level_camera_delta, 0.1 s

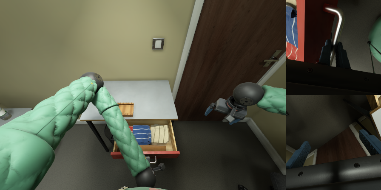R 393 524 338, 0 99 14, -91 -6 41, 110. L 10 784 191, 0 87 49, 1 49 -87, 12. Base. Head 0 46. Camera 1516, 0 72 69, 100 0 0

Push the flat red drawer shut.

R500500500 L500500510500501500497 B500500500
